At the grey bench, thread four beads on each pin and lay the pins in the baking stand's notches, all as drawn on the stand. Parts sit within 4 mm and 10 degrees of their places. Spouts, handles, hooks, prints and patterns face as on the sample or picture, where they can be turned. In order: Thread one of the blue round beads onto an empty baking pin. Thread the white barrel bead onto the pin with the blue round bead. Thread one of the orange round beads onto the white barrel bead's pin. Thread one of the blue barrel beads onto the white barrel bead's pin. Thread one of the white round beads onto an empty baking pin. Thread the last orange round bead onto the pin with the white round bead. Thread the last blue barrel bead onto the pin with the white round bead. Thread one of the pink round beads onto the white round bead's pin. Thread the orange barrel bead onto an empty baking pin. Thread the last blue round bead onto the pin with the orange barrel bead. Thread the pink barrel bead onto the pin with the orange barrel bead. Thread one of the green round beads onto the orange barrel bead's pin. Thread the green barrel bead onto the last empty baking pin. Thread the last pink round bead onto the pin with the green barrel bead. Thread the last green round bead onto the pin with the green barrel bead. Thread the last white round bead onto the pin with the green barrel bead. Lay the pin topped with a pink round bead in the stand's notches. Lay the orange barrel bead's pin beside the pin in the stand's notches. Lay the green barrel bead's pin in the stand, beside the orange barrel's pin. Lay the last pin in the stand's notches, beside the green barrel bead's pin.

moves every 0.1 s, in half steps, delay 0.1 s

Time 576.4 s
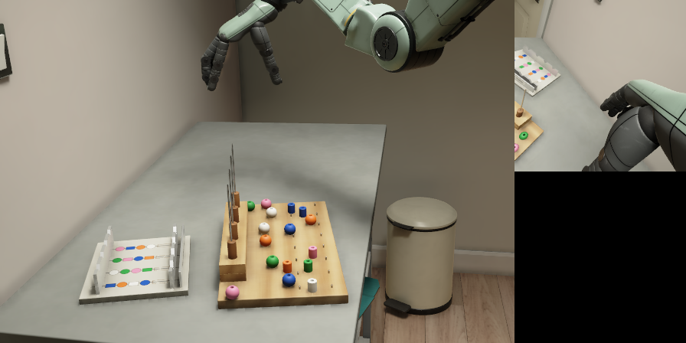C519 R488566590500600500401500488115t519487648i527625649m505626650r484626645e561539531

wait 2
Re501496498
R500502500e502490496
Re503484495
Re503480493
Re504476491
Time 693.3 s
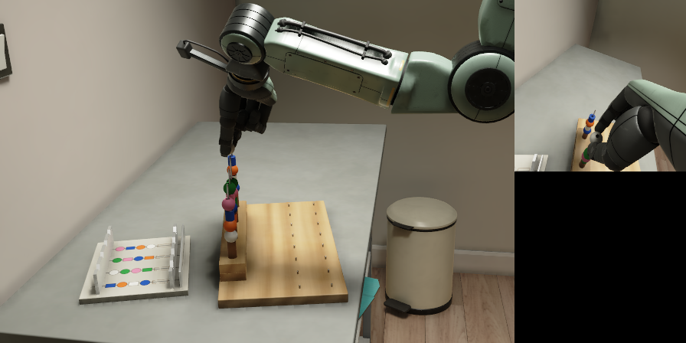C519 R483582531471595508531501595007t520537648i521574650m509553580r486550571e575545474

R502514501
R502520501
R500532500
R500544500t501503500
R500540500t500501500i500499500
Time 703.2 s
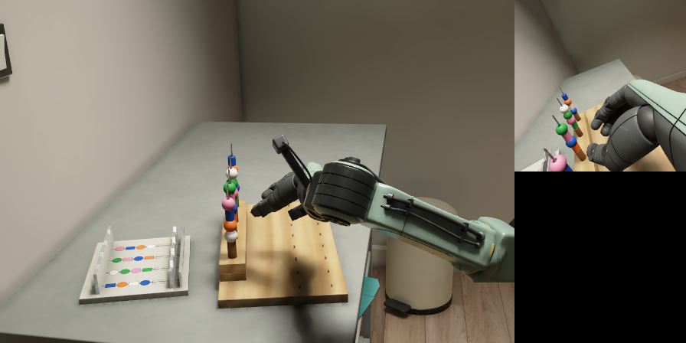C519 R498601498429550549555497583020t520537648i530575649m508576649r486549579e600608467

R502520454507506514500
R499520455507506514500i500501501
R496520463507506512500
R490522469507504512500
R485522480505502509500
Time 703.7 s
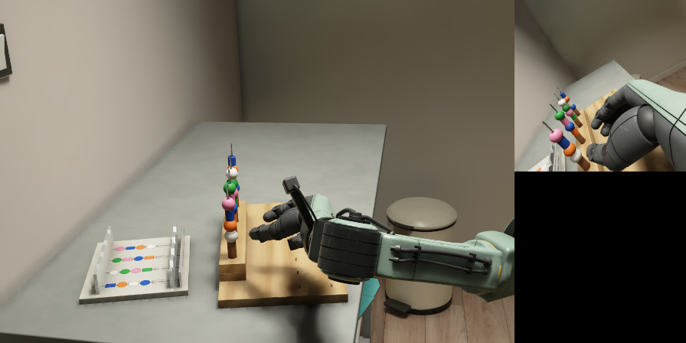C519 R497606488426537556560499580023t519535649i531577650m508577650r486548580e598608466

R483522490504502506500
R481522498502502505500
R478522505500502504500
R477518511
R481516513500500500500
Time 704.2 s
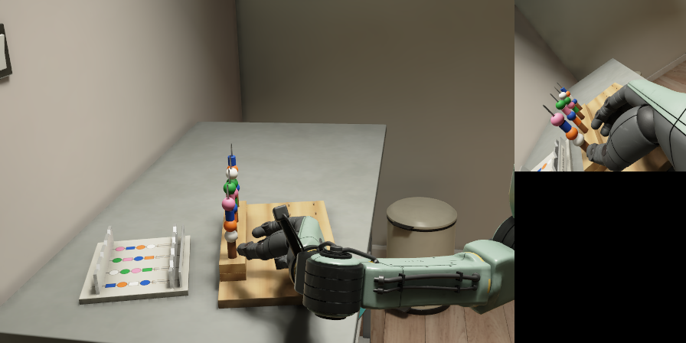C519 R491611488426533558562500579023t519535649i531577650m508577650r486548580e594607464

R487510509
R493506506
R496502503
hold
hold
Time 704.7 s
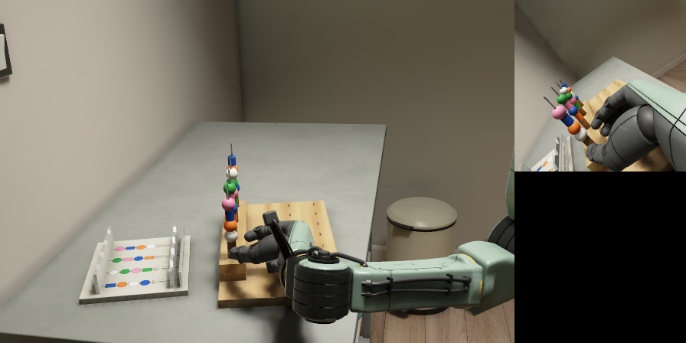C519 R489613490426533558562500579023t519535649i531577650m508577650r486548580e593607464

hold
R495502506
R489504510
R482504514
R481506517t500503500i500497500m500498500
R483506516t500506500i500494500m500495500
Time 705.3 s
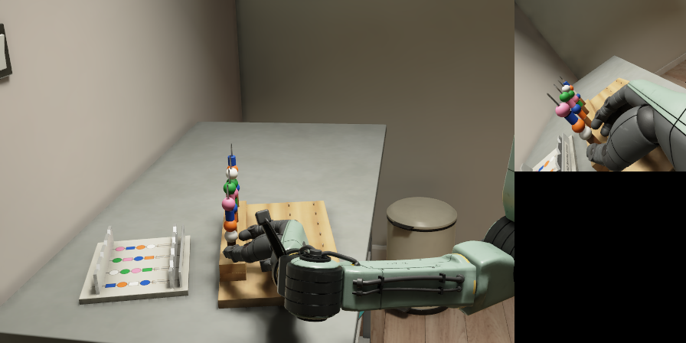C519 R486614493426533558562500579022t519535649i531577650m508576650r486548580e591607464

R488502512
R493500506t500505500i500494500m500495500
Rt500505500i500494500m500495500
Rt500500499i500499500m500495500
Rt500504498i500497498m500499499r500500499
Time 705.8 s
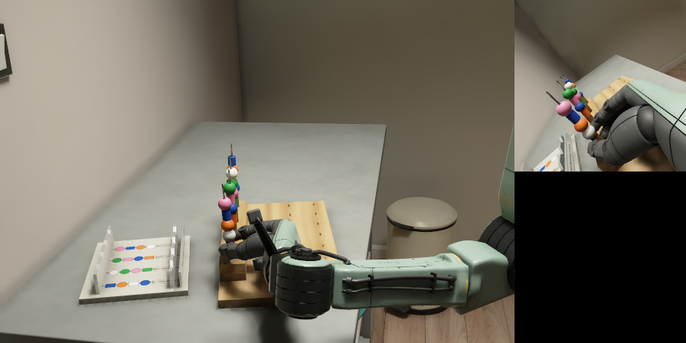C519 R484614495426533558562500579011t519540649i531570651m508570651r486548580e590607463

Rt501510497i499496498m500498498r500500497
Rt501515496i499494498m500496497r500500496
R500498500
R500488500i499493498m499494498r500500496
R500474500
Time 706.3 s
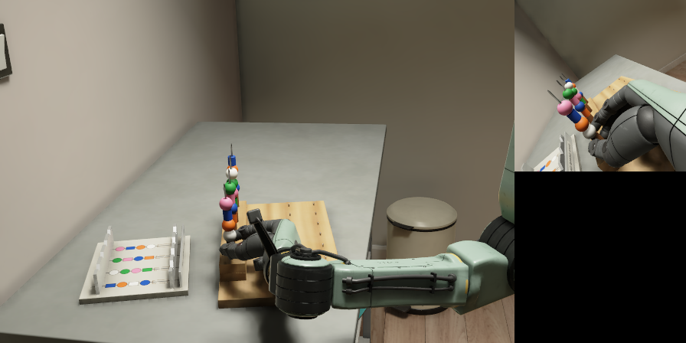C519 R484613495426533558562500579009t519541648i531570650m508570650r486548576e590607463

R500464500501500498500r500500497
R500458500501498494500t502513496r500501497
R499442502499496484500
R499426502495494473500r500501497
R498418504496492467500
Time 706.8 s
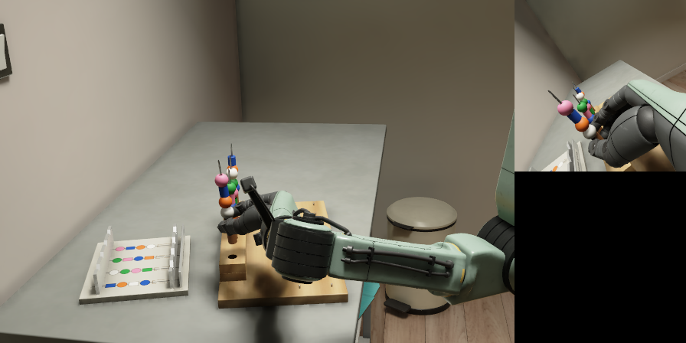C519 R484599495429543555559494581009t519541648i531570650m508570650r486550571e586607462

R494416504497492465500r500501497
R488426507497492465500
R482440516496492463500
R474458523496492463500r500501499
R465472528497492465500
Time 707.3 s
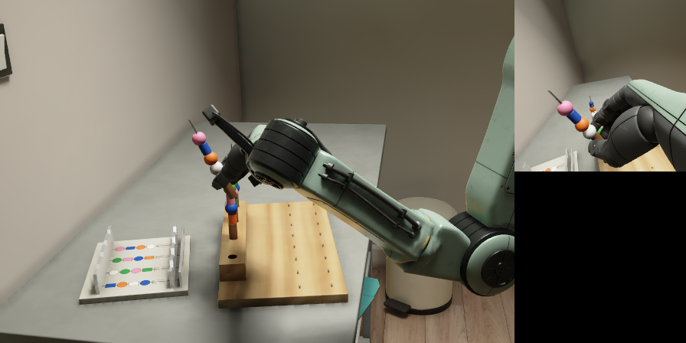C519 R480582498446570546546478586009t519541648i531570650m508570650r486551568e569602460

R457488535497492465500
R452504541496490463500
R444518549495490464500
R438528552495492464500
R438534552497492465500
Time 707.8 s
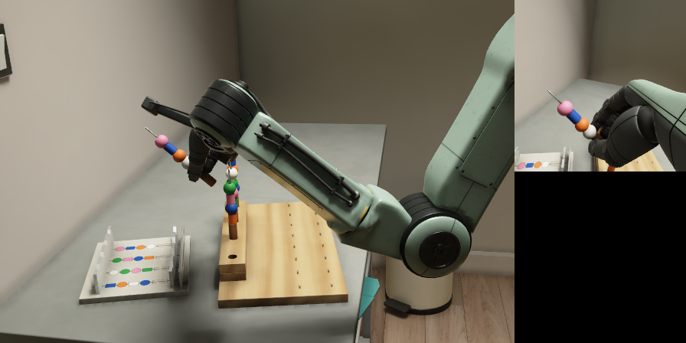C519 R467585509468586540531470590009t519541648i531570650m508570650r486551568e551595463

R439536549497490465500
R443542546495490464500
R449548542495490464500
R453556538496490467500
R457562530496490467500
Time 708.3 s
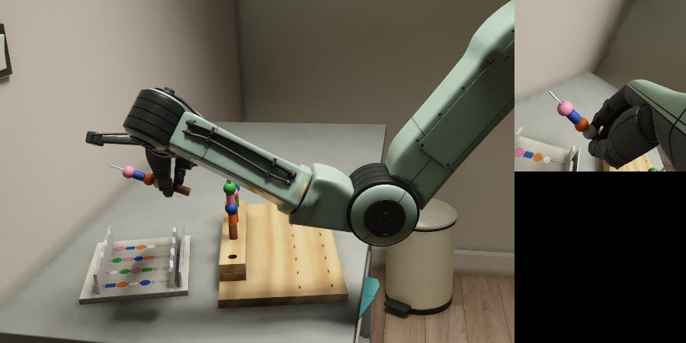C519 R452599523500594534510466594009t519541648i531570650m508570650r486551568e536585470

R464568525496492467500
R470570521495492469500
R480558515496492476500
R487542509497494483500
R494524504
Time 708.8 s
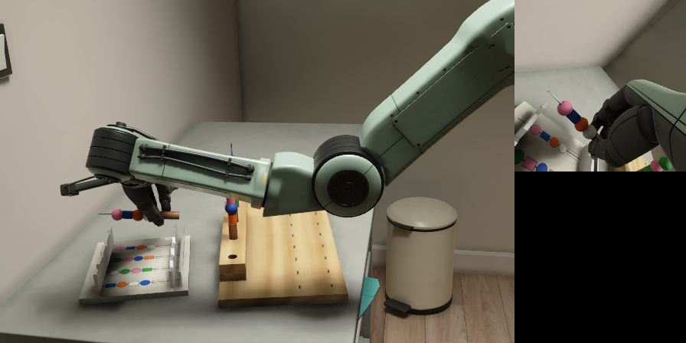C519 R447613527521593531497469595009t519541648i531570650m508570650r486551568e526576473

R498508499
R501502498500498500500
hold
hold
R498504499499502497500
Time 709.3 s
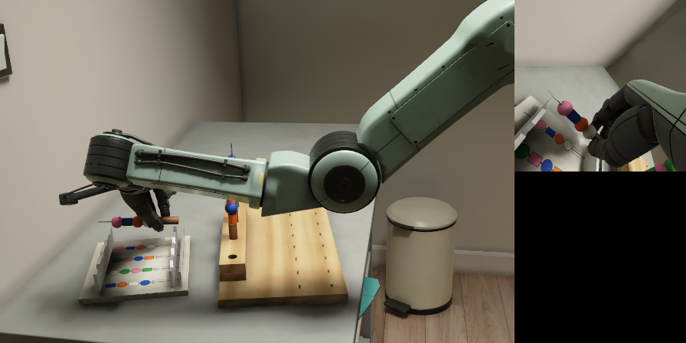C519 R447614527521593531495469595009t519541648i531570650m508570650r486551568e526575473

R498508499501504494500
R496512500501504489500
R496514498501502485500
R498512499502502487500
R498510499501500494500
